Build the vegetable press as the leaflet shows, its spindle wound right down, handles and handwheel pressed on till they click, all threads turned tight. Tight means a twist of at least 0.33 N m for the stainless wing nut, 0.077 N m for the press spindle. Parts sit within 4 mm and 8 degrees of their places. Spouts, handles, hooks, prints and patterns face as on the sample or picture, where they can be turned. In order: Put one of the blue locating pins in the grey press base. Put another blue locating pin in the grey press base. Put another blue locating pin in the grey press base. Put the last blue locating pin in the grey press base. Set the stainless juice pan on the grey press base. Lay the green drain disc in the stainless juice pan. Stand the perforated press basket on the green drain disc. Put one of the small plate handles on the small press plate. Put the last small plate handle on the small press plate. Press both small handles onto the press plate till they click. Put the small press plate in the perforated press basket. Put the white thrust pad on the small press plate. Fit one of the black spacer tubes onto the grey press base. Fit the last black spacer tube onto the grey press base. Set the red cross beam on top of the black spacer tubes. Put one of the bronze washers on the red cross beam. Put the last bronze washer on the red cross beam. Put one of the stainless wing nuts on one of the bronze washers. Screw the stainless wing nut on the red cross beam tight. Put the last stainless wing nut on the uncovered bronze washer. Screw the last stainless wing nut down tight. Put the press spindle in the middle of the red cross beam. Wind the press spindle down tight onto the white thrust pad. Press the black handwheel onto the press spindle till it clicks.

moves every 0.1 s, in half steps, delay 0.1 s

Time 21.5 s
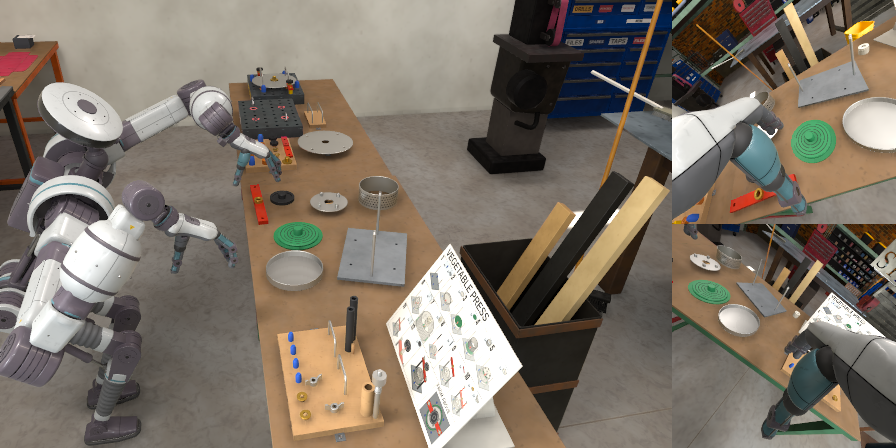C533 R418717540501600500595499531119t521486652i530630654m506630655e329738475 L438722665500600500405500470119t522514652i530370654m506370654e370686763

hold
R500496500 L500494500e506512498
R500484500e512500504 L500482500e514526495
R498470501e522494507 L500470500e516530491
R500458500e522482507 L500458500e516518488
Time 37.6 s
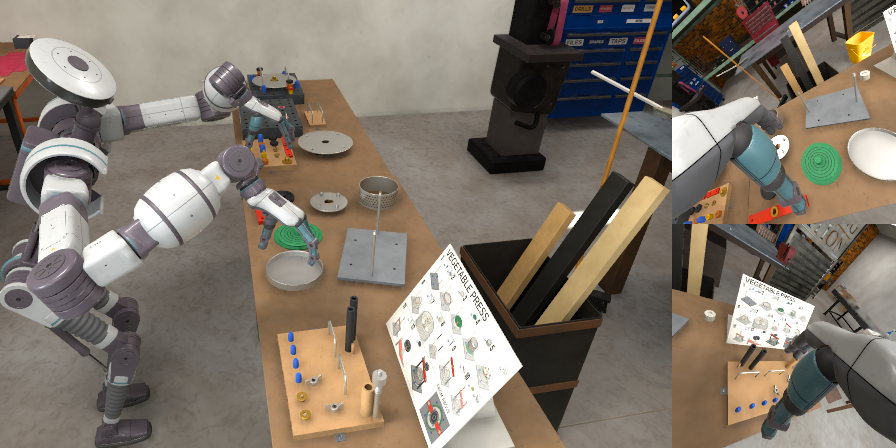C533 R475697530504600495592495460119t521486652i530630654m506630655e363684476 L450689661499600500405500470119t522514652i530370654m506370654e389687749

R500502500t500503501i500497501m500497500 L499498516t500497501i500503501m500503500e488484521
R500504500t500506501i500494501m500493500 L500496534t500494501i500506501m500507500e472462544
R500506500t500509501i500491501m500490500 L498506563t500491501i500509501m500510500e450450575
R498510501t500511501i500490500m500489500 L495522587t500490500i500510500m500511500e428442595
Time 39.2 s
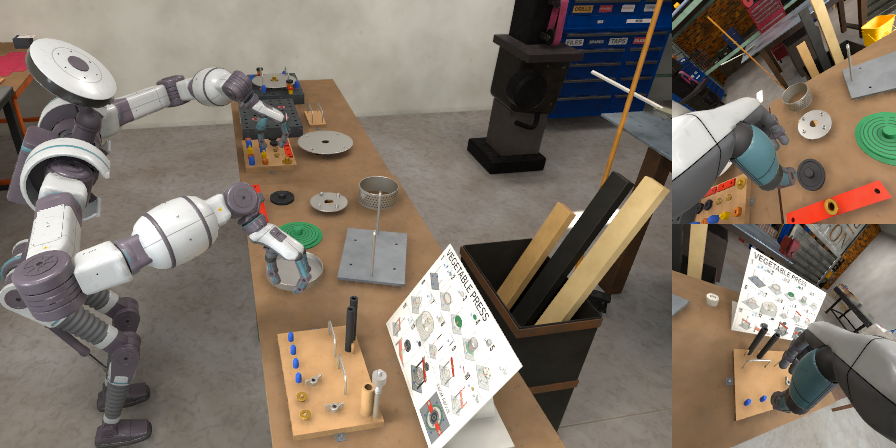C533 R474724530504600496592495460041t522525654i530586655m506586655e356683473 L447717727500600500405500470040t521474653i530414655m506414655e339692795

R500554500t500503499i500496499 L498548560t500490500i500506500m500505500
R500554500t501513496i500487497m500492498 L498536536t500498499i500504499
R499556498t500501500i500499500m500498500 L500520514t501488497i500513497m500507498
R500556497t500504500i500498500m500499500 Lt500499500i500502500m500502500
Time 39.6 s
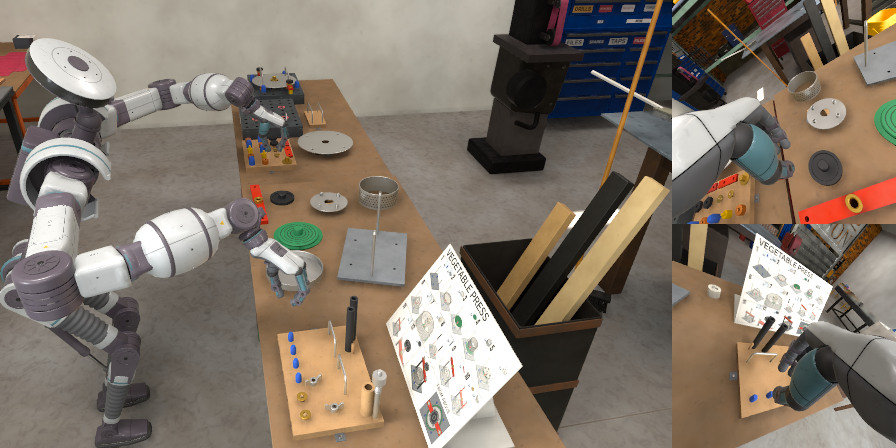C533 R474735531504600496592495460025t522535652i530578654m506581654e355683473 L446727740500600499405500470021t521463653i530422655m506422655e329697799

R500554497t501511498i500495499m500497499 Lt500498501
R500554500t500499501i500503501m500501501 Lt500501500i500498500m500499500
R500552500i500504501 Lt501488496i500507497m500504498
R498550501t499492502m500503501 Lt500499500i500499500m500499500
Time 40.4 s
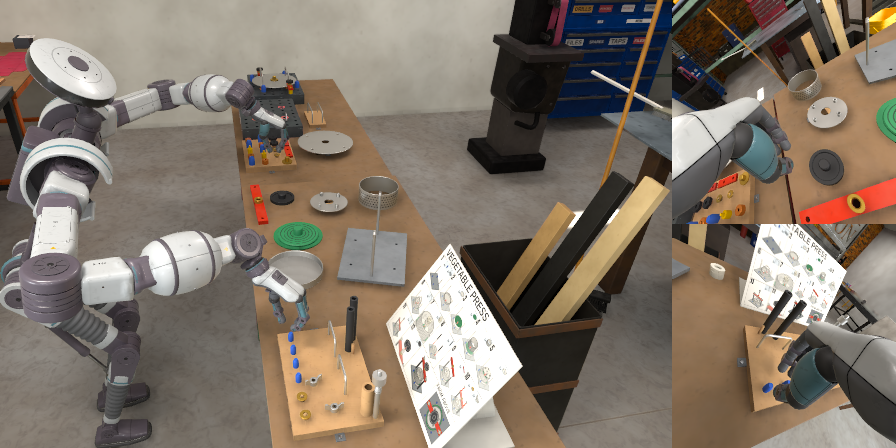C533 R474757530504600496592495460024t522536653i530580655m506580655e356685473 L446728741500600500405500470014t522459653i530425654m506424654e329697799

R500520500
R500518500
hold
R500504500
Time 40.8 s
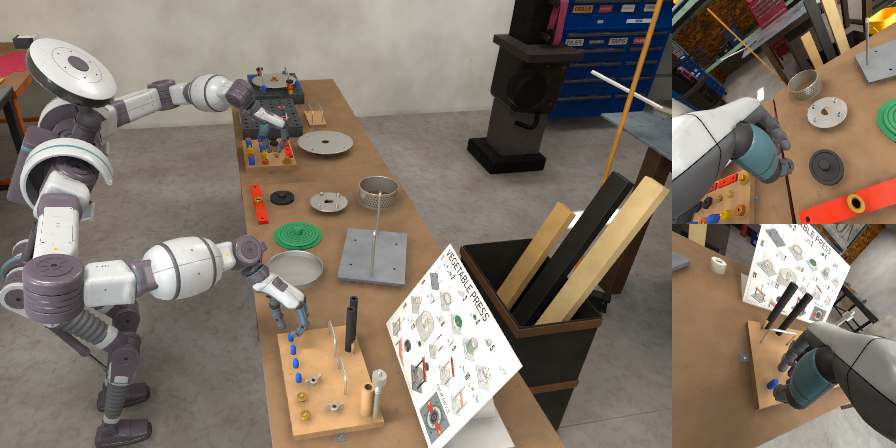C533 R474762530504600496592495460024t522536653i530580655m506580655e357685474 L446728741500600500405500470016t521460653i530424654m506424654e329697799

hold
hold
R503508505
R504516509
R503528508
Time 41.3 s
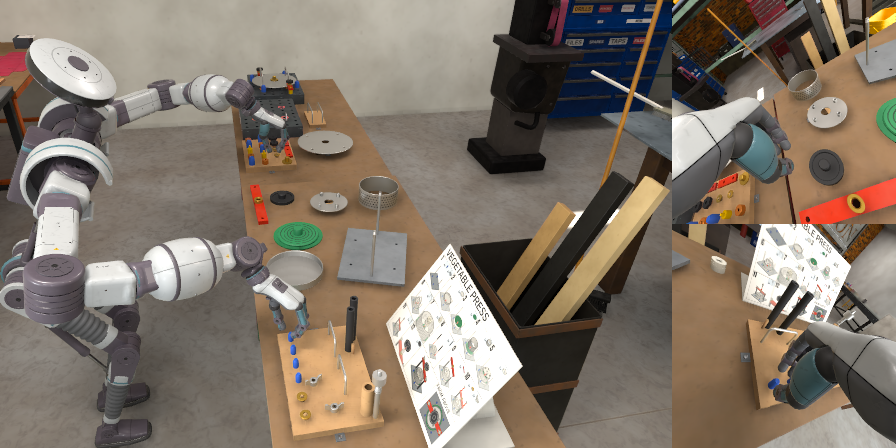C533 R474763531504600496592495460024t522536653i530580655m506580655e357686474 L446728741500600500405500470016t521460653i530424654m506424654e329697799

R501532502
R500528500
R500518500t500502500i500498500m500498500
R498510501t500505500i500494500m500495500
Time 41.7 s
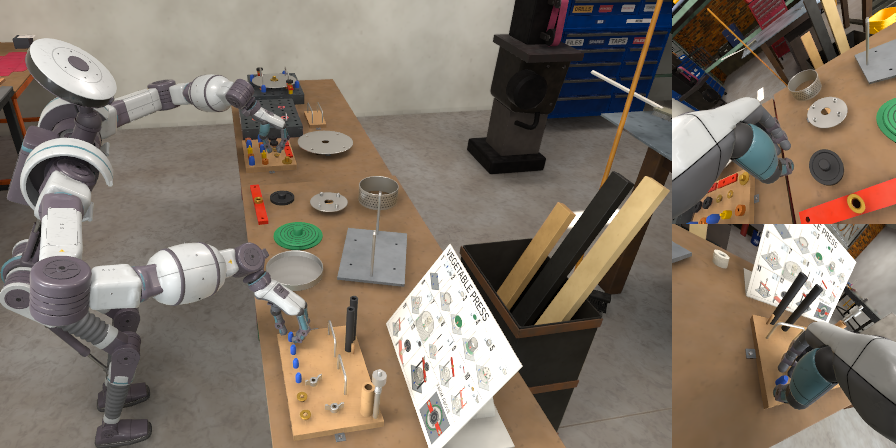C533 R475769532504600496592495460024t522536653i530580655m506580655e359687474 L446728741500600500405500470016t521460653i530424654m506424654e329697799

R500506503m500495500
Rt500505500i500494500m500495500
Rt500505500i500494500m500495500
Rt500505500i500494500m500495500
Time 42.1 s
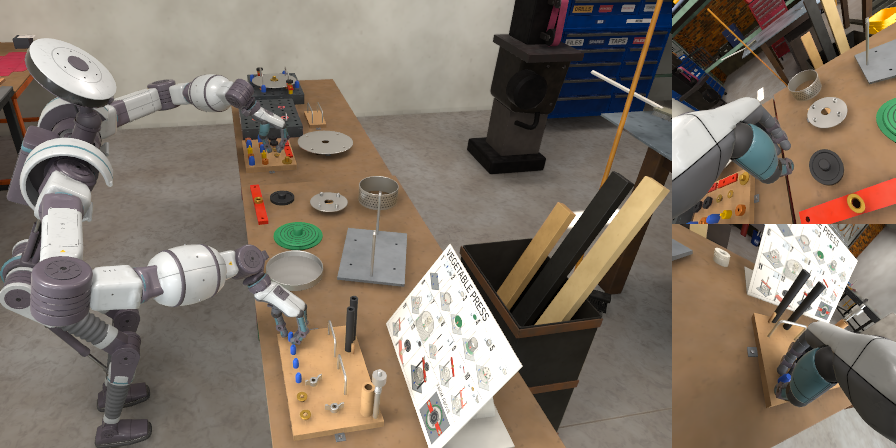C533 R474770532504600496592495460014t521540653i530574655m506575655e360688475 L446728741500600500405500470016t521460653i530424654m506424654e329697799

Rt500505500i500494500m500495500 L500500500
Rt500501500i500499500m500494500
Rt500505498i500496498m500499499
R499500498t501511497i500493497m500498498
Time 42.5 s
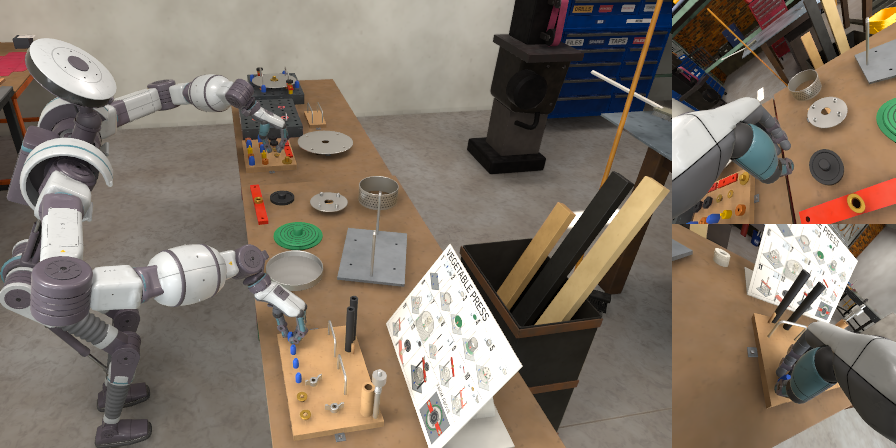C533 R475770532504600496592495460008t521543654i530570656m506571655e360688475 L446728741500600500405500470016t521460653i530424654m506424654e329697799

R499488498t502517494i500489496m500497497
R500472500m500495498
R503464508t501511497i499492498
R510466517t501510497
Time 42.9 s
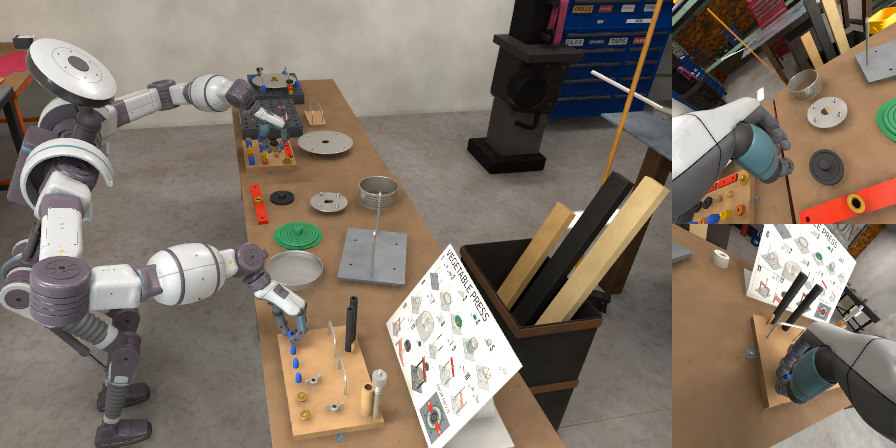C533 R475767532504600496592495460005t522545653i531569655m506571654e359687474 L446728741500600500405500470016t521460653i530424654m506424654e329697799

R522472541i499492497m501496498
R536480565
R545490584t501512496e575544533
R550492595e587542544
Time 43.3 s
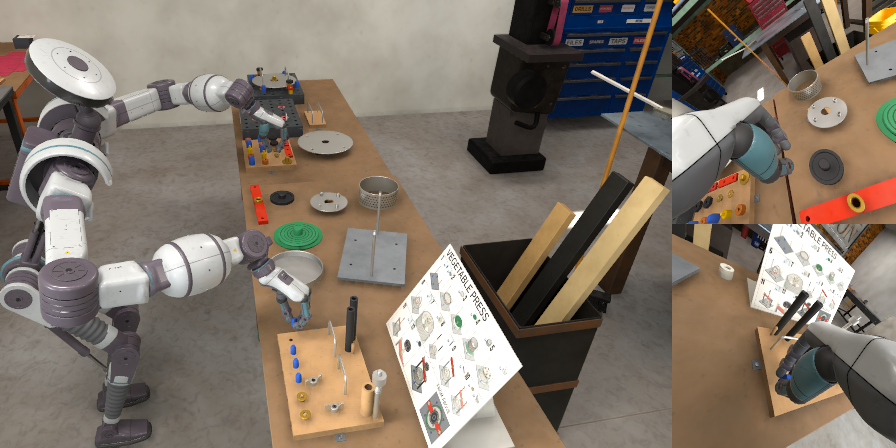C533 R478761540504600496592495460005t521544653i530568655m506571654e365691477 L446728741500600500405500470016t521460653i530424654m506424654e329697799

R551494599t501511497i499493498
R551496596
R549498597t502511497
R551500596
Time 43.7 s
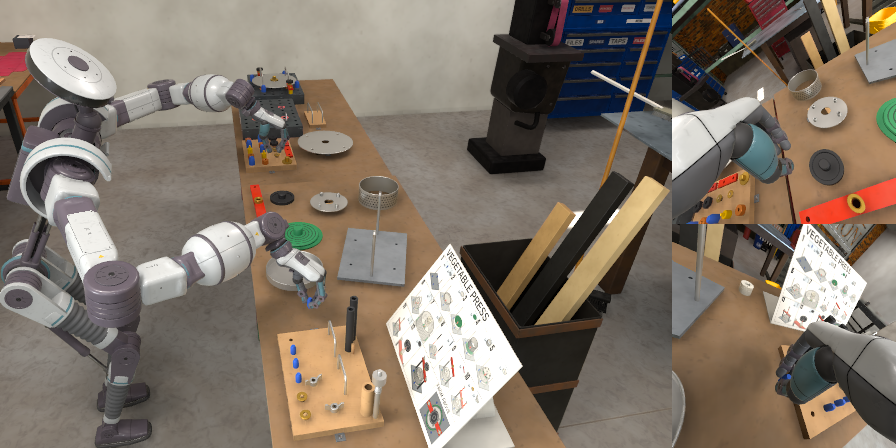C533 R488760560504600496592495460005t521544653i530569655m506571654e383700487 L446728741500600500405500470016t521460653i530424654m506424654e329697799

R549500597
R551500596499498498500
R549502597e573526576
R549502597e571520580
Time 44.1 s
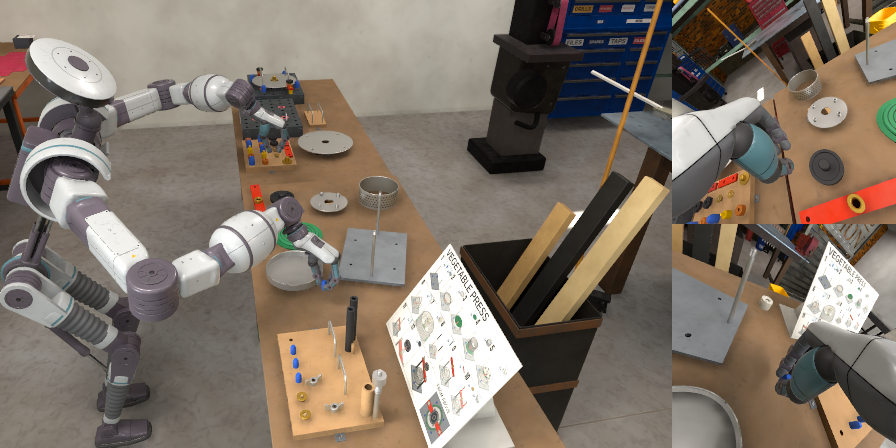C533 R499760580504600496592495461005t521544653i529569655m506571654e400708502 L446728741500600500405500470016t521460653i530424654m506424654e329697799

R551502596e566522583
R549506597e563520585
R549508597e560516588
R550508595t502513496i500492496m500495498
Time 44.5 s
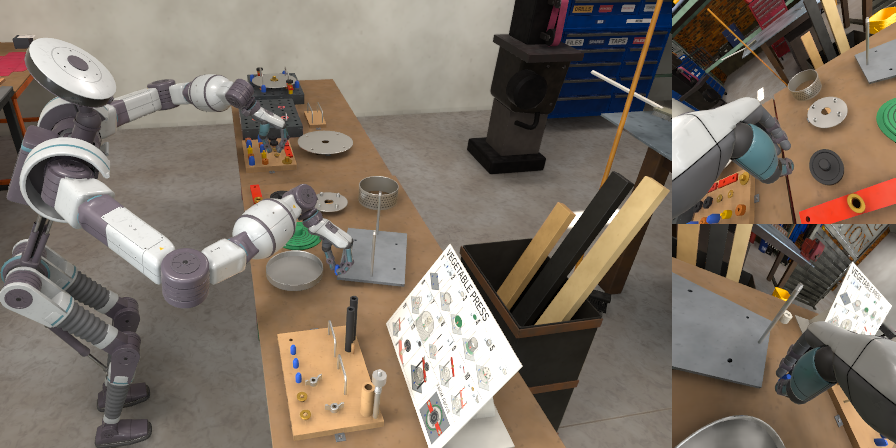C533 R509761601503600496592495461005t521544653i529569655m506571654e414712520 L446728741500600500405500470016t521460653i530424654m506424654e329697799

R544512586t502514496i500491496
R536518572t502516495i500490496m500494498
R522524545
R511524519
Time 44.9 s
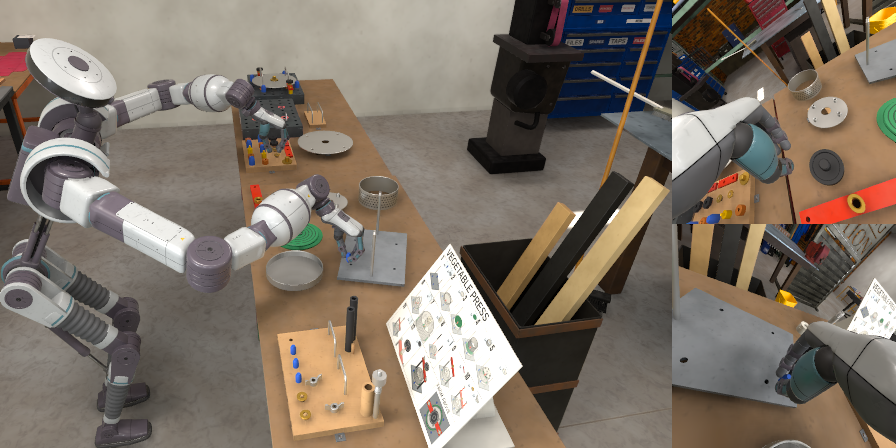C533 R518763619503600496592495461005t521545653i530568654m506571654e423716538 L446728741500600500405500470016t521460653i530424654m506424654e329697799

R502514503502500499500
hold
R500500500
hold
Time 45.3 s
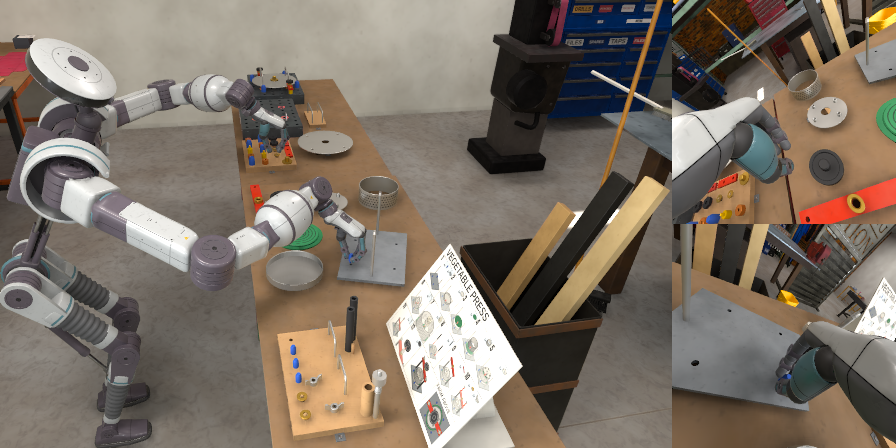C533 R519766622504600496592495461004t521545653i530568655m506570655e424717540 L446728741500600500405500470016t521460653i530424654m506424654e329697799

hold
hold
R500502497502500496500
R499504496503498493500
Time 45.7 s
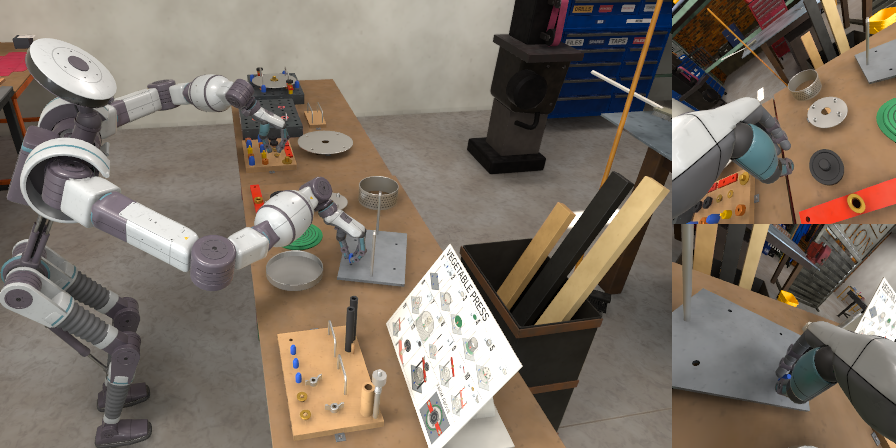C533 R519766622504600496592495461004t521545653i530568655m506570655e424718540 L446728741500600500405500470016t521460653i530424654m506424654e329697799

R500506497
R500506500
R498508501
R500512500
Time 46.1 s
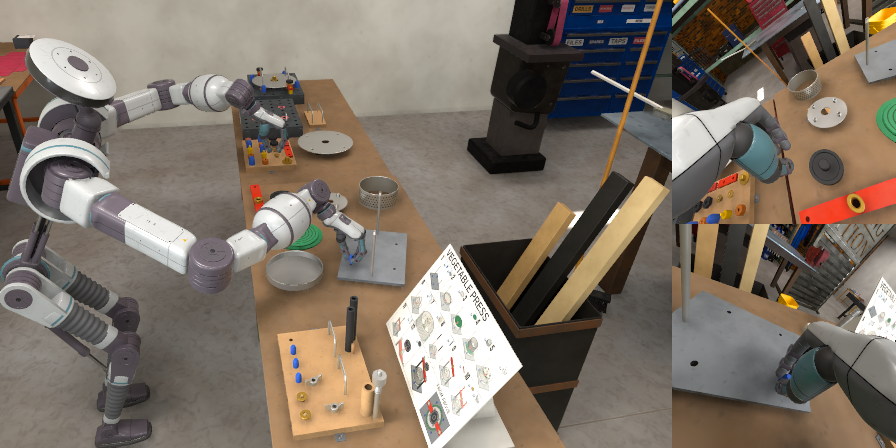C533 R520767621507600497592493462004t521545653i530568655m506570655e423718539 L446728741500600500405500470016t521460653i530424654m506424654e329697799

R500516500e500500500
R500520500
R500526500
R500528500
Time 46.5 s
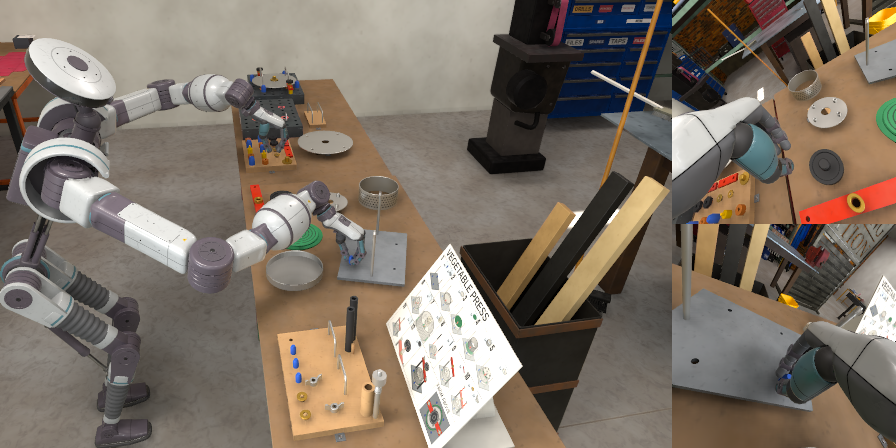C533 R520769621507600497592492462004t521545653i530568654m506570655e423718539 L446727741500600500405500470016t521460653i530424654m506424654e329697799

R502528499
hold
hold
R502520499501502504500t503519493i499488495m501494497
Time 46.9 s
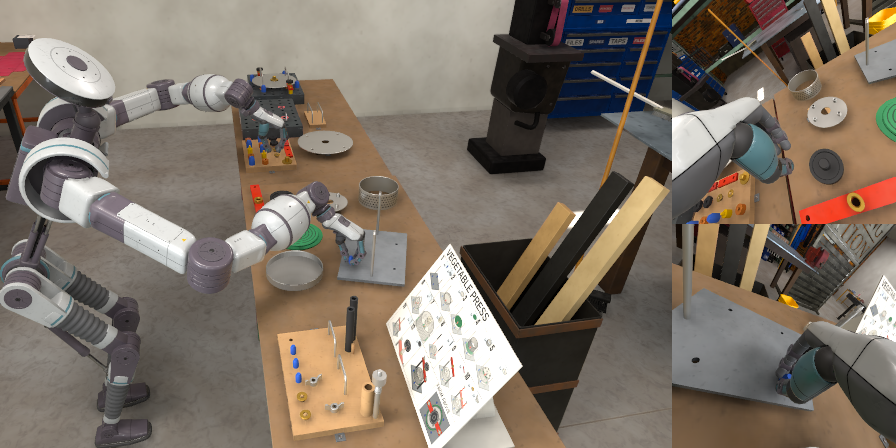C533 R519769622508600497592492462004t521545653i530568654m506570654e423719539 L446728741500600500405500470016t521460653i530424654m506424654e329697799

R503514500503502508500t503520493i499487495
R503510500503500508500
R503506500503500508500
R502510499502500506500
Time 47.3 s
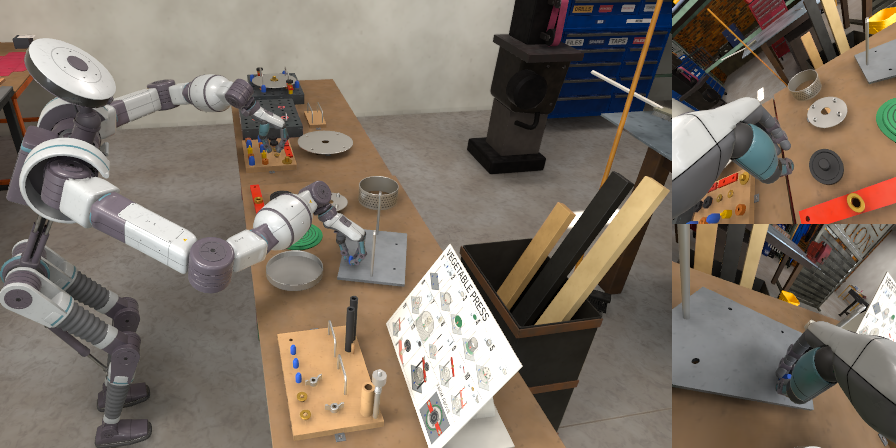C533 R520769622504600499592495461003t521545653i530567654m506571654e423719539 L446728741500600500405500470016t521460653i530424654m506424654e329697799

R502516499502500506500
R502522499
R502526499501500504500
R500532500502500506500
